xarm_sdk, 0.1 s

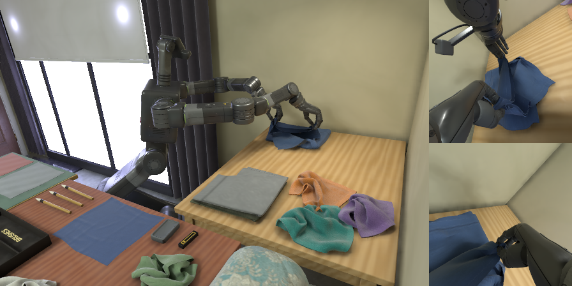R 764 -103 878, 10 -2 -99, 98 -16 10, 0, tips 16 54 118, 24 62 126, 3 56 123, -13 54 122, -27 55 109. L 604 24 878, 3 -1 -100, -95 30 -3, 1, tips 13 -44 122, 16 -60 125, 5 -60 125, -13 -56 122, -27 -57 109. Base. Camera 186 -1423 1413, 6 92 -40, 99 -10 -7
right.set_servo_cartesian([763.9, -102.5, 877.8, 174.2, 0.1, 80.6])
right.set_gripper_position(0)
right.move_thumb(16.2, 54.1, 118.4)
right.move_index(24.2, 61.5, 126.2)
right.move_middle(3.3, 55.9, 123.4)
right.move_ring(-12.8, 54.1, 121.5)
right.move_little(-27.2, 55.4, 109.5)
left.set_servo_cartesian([604.2, 24.3, 877.5, -178.1, -0.2, -107.2])
left.set_gripper_position(7)
left.move_thumb(12.7, -44.3, 121.5)
left.move_index(16.5, -59.6, 124.6)
left.move_middle(4.8, -60.4, 124.7)
left.move_ring(-13.0, -56.2, 121.9)
left.move_little(-27.1, -57.3, 108.9)
base.move(0.0, 0.0, 0.0)

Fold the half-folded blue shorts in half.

right.set_servo_cartesian([778.7, -83.9, 857.4, 173.1, 0.0, 82.6])
right.move_thumb(20.9, 78.1, 102.0)
right.move_index(19.4, 35.3, 114.6)
right.move_middle(4.4, 48.0, 119.5)
right.move_ring(-12.8, 54.0, 121.5)
right.move_little(-27.1, 55.8, 109.5)
left.set_servo_cartesian([618.5, 43.7, 857.2, -178.6, -0.2, -106.2])
left.set_gripper_position(0)
left.move_thumb(20.6, -77.7, 101.0)
left.move_index(20.1, -37.0, 114.9)
left.move_middle(4.9, -49.2, 119.7)
left.move_ring(-12.9, -55.3, 121.6)
left.move_little(-27.1, -57.2, 108.9)
